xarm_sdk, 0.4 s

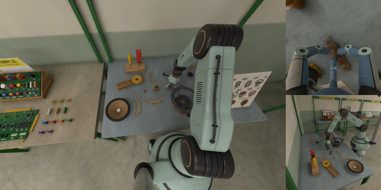R 501 -101 27, -1 0 -100, 49 -87 0, 24, tips 0 -20 133, 17 10 133, -17 10 133. Base. Camera 34 203 751, 48 -5 -87, -10 -99 0
arm.set_servo_cartesian([501.2, -100.6, 26.8, -179.8, 0.5, 29.5])
arm.set_gripper_position(141)
arm.move_thumb(0.0, -19.9, 132.6)
arm.move_index(17.0, 10.1, 132.8)
arm.move_middle(-17.1, 9.9, 132.6)
base.move(0.0, 0.0, 0.0)

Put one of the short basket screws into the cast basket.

arm.set_servo_cartesian([500.3, -100.0, 15.1, -180.1, 0.1, 29.5])
arm.set_gripper_position(143)
arm.move_thumb(0.0, -19.9, 133.2)
arm.move_index(17.2, 10.3, 132.9)
arm.move_middle(-16.8, 10.0, 132.7)
base.move(0.0, -0.3, 0.0)
